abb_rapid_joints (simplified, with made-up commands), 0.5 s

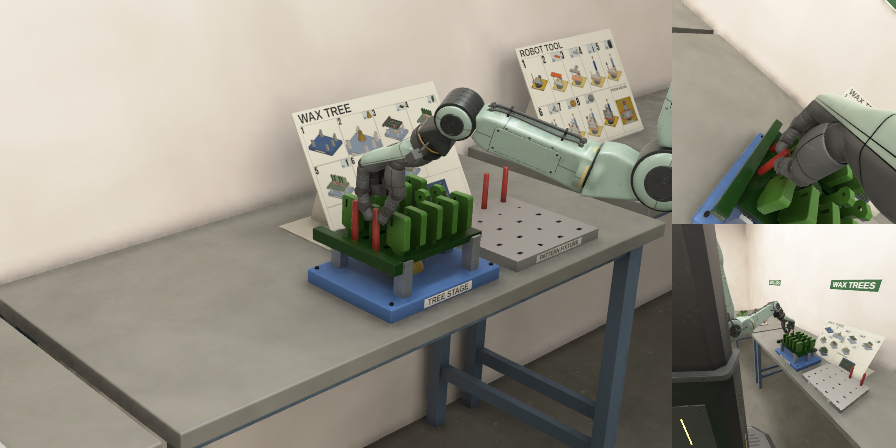R joints 38 3 103 -15 -64 21, 491 -359 152, 7 -10 -99, 54 -84 12, 0, tips 16 46 147, 25 71 150, 8 54 76, -13 52 67. Torso joints 824. Base. Camera 1071 1332 863, -26 -89 -38, -96 28 2
MoveAbsJ [37.9,3.0,102.5,-14.8,-64.1,20.8], v10, fine, tool0;
g_MoveTo 0.0;
Set_thumb [16.3,45.9,147.4];
Set_index [24.9,70.7,149.9];
Set_middle [8.4,53.9,75.8];
Set_ring [-13.4,51.6,67.1];
Set_torso [823.6];
Set_base [0.0,0.0,0.0];

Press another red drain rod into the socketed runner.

MoveAbsJ [38.1,3.3,103.4,-14.5,-65.5,20.2], v20, fine, tool0;
g_MoveTo 4.8;
Set_thumb [16.5,40.5,147.7];
Set_index [25.1,75.7,149.8];
Set_middle [8.3,53.5,76.3];
Set_base [-0.2,0.0,0.0];
